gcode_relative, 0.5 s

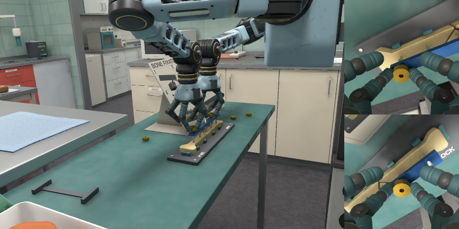R 345 -100 940, 0 0 -100, -66 -76 0, 37, tips 19 -26 111, 19 26 111, -19 18 133, -19 -17 133. L 349 54 940, 0 0 -100, -43 -90 0, 36, tips 19 26 110, 19 -26 110, -19 -18 133, -19 17 133. Base. Camera -36 846 1239, 47 -84 -29, -88 -48 -5

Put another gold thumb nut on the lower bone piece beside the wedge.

T1 G91 G1 X-17.8 Y-1.7 Z-0.2 A0.3 B0.0 C-60.2 S36.8
T2 G91 G1 X-17.3 Y-6.2 Z-0.1 A0.2 B0.1 C-59.9 S36.0
